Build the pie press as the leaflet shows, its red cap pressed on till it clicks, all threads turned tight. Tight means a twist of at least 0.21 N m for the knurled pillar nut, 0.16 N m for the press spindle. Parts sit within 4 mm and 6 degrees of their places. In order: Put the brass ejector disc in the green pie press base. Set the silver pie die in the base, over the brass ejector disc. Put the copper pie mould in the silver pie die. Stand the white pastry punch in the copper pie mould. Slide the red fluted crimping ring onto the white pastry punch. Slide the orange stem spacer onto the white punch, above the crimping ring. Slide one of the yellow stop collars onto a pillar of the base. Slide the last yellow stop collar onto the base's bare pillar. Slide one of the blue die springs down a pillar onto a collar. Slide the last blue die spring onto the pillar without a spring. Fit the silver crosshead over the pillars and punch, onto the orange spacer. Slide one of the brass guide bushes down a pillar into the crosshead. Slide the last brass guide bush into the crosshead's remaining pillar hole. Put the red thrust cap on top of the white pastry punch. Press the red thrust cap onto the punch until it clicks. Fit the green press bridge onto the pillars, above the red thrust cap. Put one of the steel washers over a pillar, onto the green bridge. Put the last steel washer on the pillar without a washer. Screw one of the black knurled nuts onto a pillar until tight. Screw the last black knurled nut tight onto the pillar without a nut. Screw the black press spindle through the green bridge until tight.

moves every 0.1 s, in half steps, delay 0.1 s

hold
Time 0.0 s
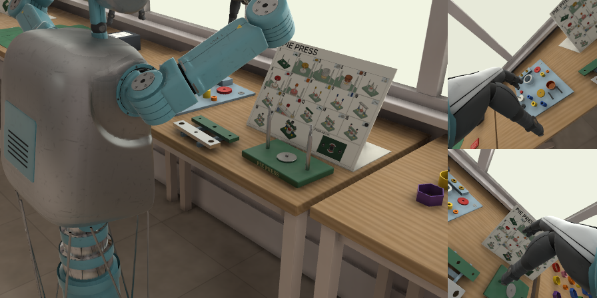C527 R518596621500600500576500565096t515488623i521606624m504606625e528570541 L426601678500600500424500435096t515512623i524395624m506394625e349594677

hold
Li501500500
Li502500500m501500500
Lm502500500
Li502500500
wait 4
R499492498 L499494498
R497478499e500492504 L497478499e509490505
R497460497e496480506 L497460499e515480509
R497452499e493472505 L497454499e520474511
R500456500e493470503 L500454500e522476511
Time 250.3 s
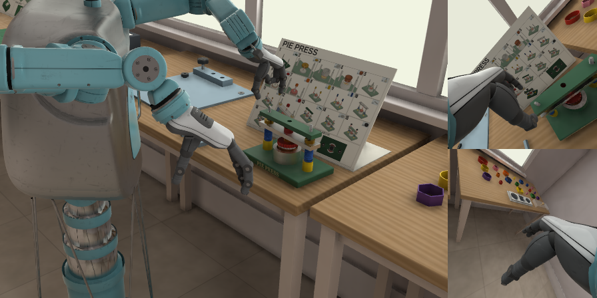C527 R497616447500600500599500485096t515488623i521606624m504606625e402564434 L534633601501600501420501440043t515492619i515412625m506456574e485577653

L451524602i501509489
L456526604500498500500
L460528605t500495499
L463528606503498501500t500499500
L467526606t500496500i501504499m500500499e407514559
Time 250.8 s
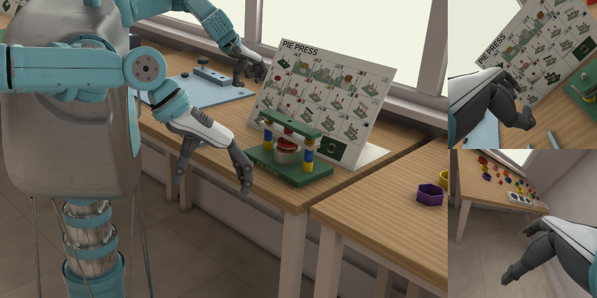C527 R497616447500600500599500485096t515488623i521606624m504606625e402564434 L521640631502600501421502439024t516480606i516426608m506456574e460582680

L473526608500498500500t500501500i500502500m500501500e404514550
L477526609t500499500i500503499m500501500e404516541
L482528611502498499500t501493498i501508497m500500498e411514532
L487528611502498499500t500499500i500501500m500499500
L493526611501496497500t501496499i501505499m500500499
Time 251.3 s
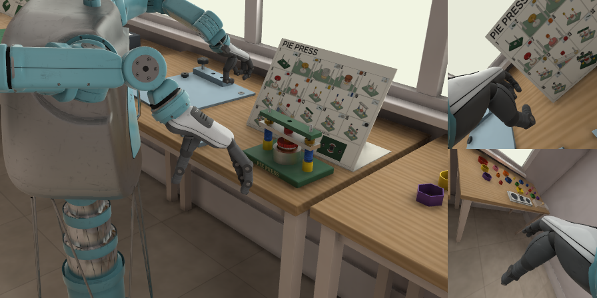C527 R497616447500600500599500485096t515488623i521606624m504606625e402564434 L515646657502600501422502438020t516478606i517430606m506457574e440585689

L496526612t500502501i499496502m500500501
L502526611m500500501
L506526612
L510528610502498499500
L512530610
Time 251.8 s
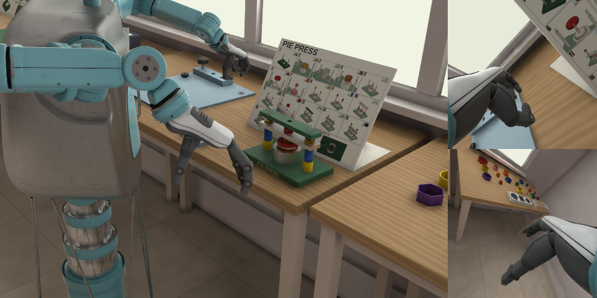C527 R497616447500600500599500485096t515488623i521606624m504606625e402564434 L515654690502600502423503436019t517477606i517429608m506456574e426588692

L518536607t500501500
L520544602501498497500e533504497
L519556585
L519560568
L512558540
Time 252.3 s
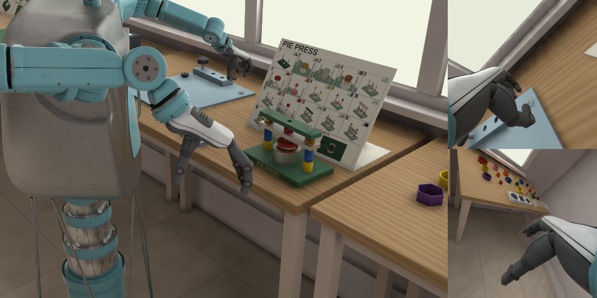C527 R497616447500600500599500485096t515488623i521606624m504606625e402564434 L519664714503600502424504435020t517478606i517429608m506456574e431589691

L505546517
L502526504
hold
hold
hold
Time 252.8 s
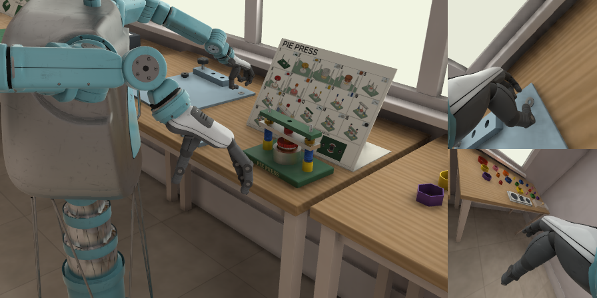C527 R497616447500600500599500485096t515488623i521606624m504606625e402564434 L521673720503600503424504435020t517478606i517429608m506456574e437593690

hold
hold
L500504500
L500510500
L502514499
L502512499
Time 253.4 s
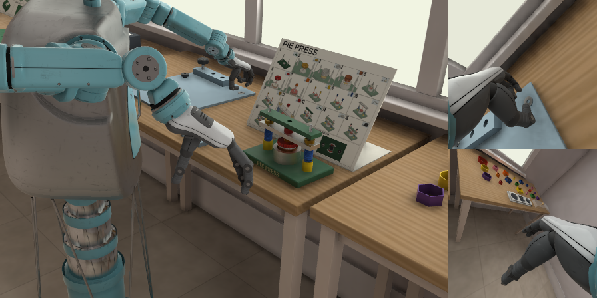C527 R497616447500600500599500485096t515488623i521606624m504606625e402564434 L521675719503600503424504435020t517478606i517429608m506456574e437593690

L502510499501498502500
L500512500
L500512500500500500500
L500512500
L501512502
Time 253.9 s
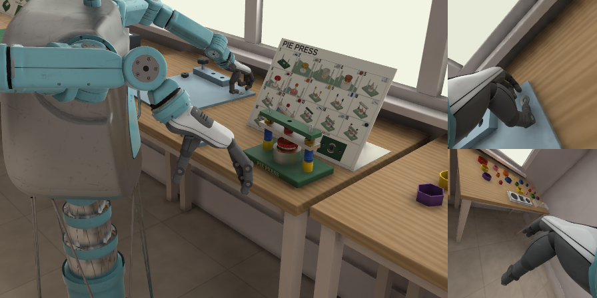C527 R497616447500600500599500485096t515488623i521606624m504606625e402564434 L521678719503600503424504435020t517478606i517429608m506456574e439594689

L500512500
L500510500
L500500500
hold
Lt500500501
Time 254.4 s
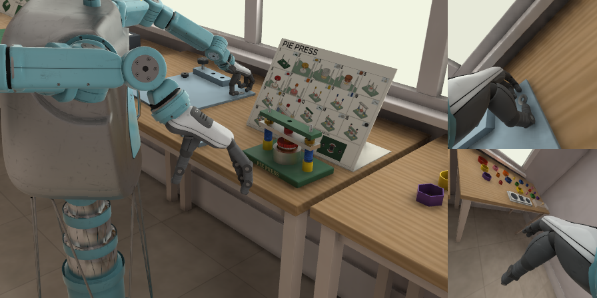C527 R497616447500600500599500485096t515488623i521606624m504606625e402564434 L521679719503600503424504435020t517478606i517429608m506456574e440595689

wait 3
Lt500499500i500501500
Lt501495500i501505500
hold
Li501505500
Li500505500
Lt500499500i500505500
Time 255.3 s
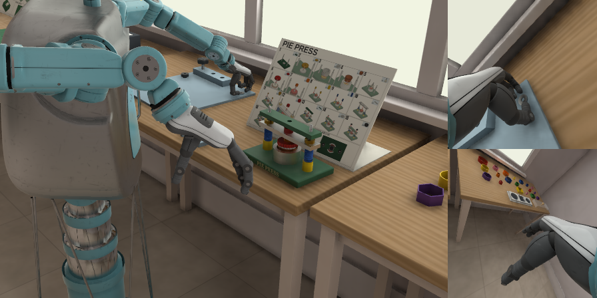C527 R497616447500600500599500485096t515488623i521606624m504606625e402564434 L521679719503600503424504435014t517473606i518433608m506456574e440595689

Lt500498500i500505500
Lt500497500i501505500
Lt500501500i500501500
Lt500498499i500503498m500500498
Lt500497498i500503497m500500497
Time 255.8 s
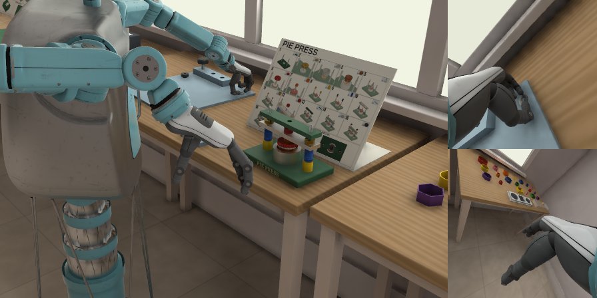C527 R497616447500600500599500485096t515488623i521606624m504606625e402564434 L521679719503600503424504435010t517472607i518438609m506456574e440595689

L500502500t501496499i501504498m500500497
L500504500i501505498m500500497
Lt500497499m500500497
L500502500m500500497
hold
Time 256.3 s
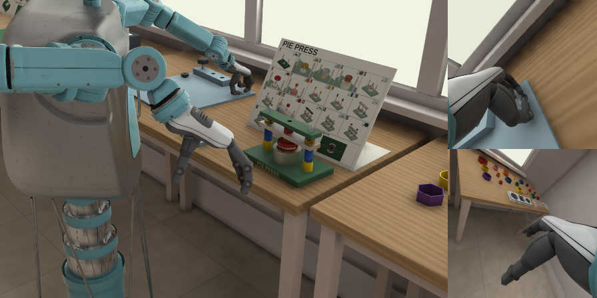C527 R497616447500600500599500485096t515488623i521606624m504606625e402564434 L521679719503600503424504435010t518471607i518437608m506456570e440595689

Lm500500497
hold
hold
L500492500m500499498
L500484500
L502480499
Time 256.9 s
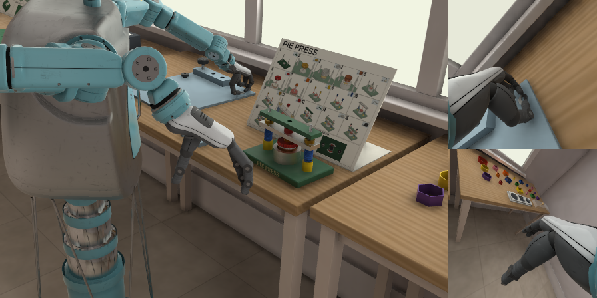C527 R497616447500600500599500485096t515488623i521606624m504606625e402564434 L521678719503600503424504435010t518471607i518437608m506456565e439594689

L500476496
L500460485
L498444468
L496438441
L494440421
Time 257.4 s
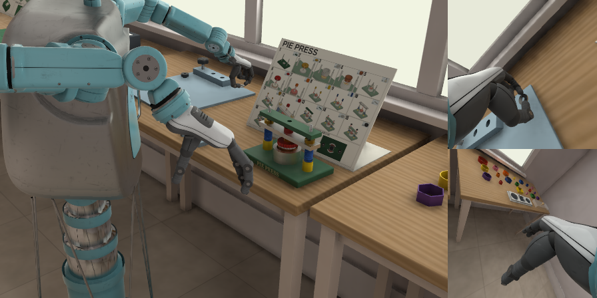C527 R497616447500600500599500485096t515488623i521606624m504606625e402564434 L521668715503600503424504435010t518471607i518437608m506455565e433591691

L495448407498502501500
L496456400
L498464395
L500468394501502502500e516490498
L503470395e531486496
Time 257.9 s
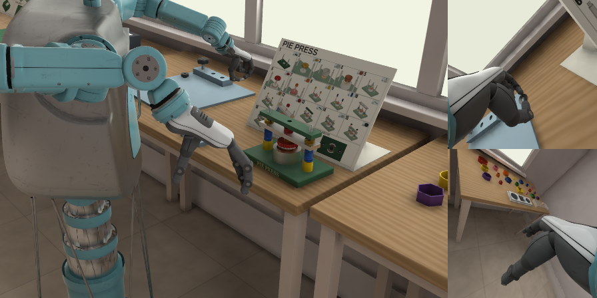C527 R497616447500600500599500485096t515488623i521606624m504606625e402564434 L520657692503600502424504435010t518471607i518437608m506455565e430589692

L505470395498502501500
L507470396498502501500
L510470397
L512472396
L514472395501502502500
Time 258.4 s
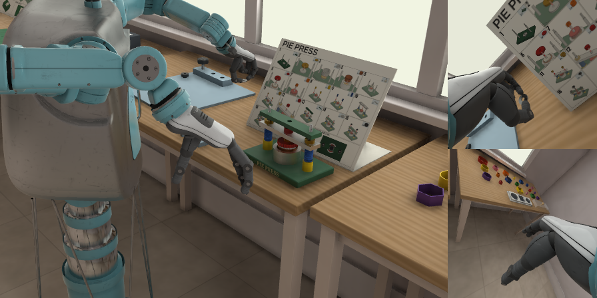C527 R497616447500600500599500485096t515488623i521606624m504606625e402565435 L521648664503600502423504437010t518471607i518437608m506455565e441586689

L518470396
L521468397498502501500e579480460
L521470397498502501500e581478450
L523470398500502500500e581482444
L525472397500502500500e580484435
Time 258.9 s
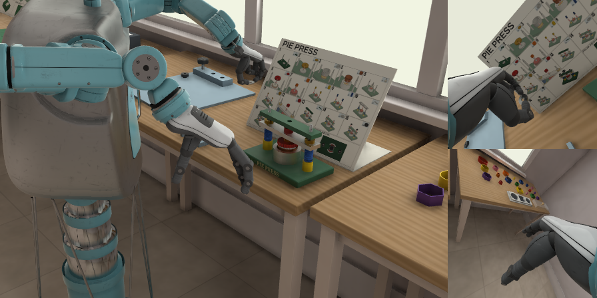C527 R497616447500600500599500485096t515488623i521606624m504606625e402564434 L525640637503600502422504438010t518471607i518437608m506455565e461582679

L530470397e575482429
L530474399500502500500e570484422
L531482401e563488421
L530494410500502500500
L528506424
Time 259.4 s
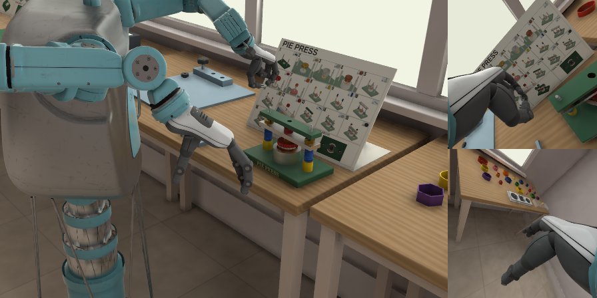C527 R497616447500600500599500485096t515488623i521606624m504606625e402564434 L533634607503600503421504439010t518471607i518437608m506455565e483578655

L517518452
L510526477
L503520492
hold
hold
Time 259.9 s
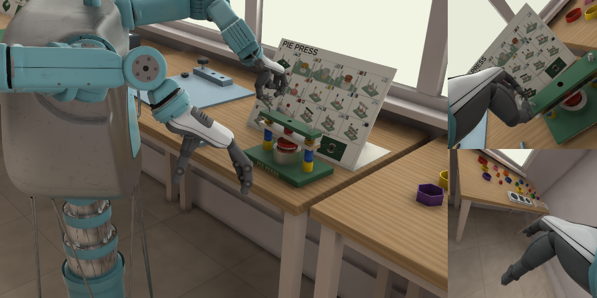C527 R497616447500600500599500485096t515488623i521606624m504606625e402564434 L536638598503600502421504439010t518471607i518437608m506455565e487581649

L500500500
L500504500498502501500
L499510498
L497512499498500501500
L497512499499500503500
L498512501
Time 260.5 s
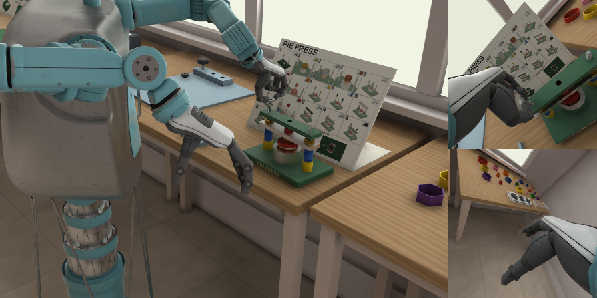C527 R497616447500600500599500485096t515488623i521606624m504606625e402564434 L536639598502600501420503440010t518471607i518437608m506455565e487582649

L500512500
L500512500
L500512500
L500512500
L500512500
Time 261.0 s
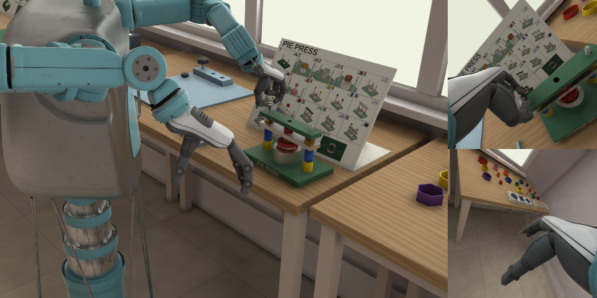C527 R497616447500600500599500485096t515488623i521606624m504606625e402564434 L536642598501600501420502440010t518471607i518437608m506455565e487584649

L500512500
L500512500
L499512498
L501512497
L501512497
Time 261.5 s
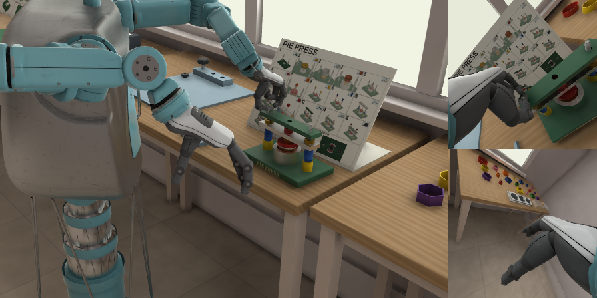C527 R497616447500600500599500485096t515488623i521606624m504606625e402564434 L536646598501600501420502440010t517471607i518437608m506455565e487586649

L499512498
L499510498
hold
L500500500
hold
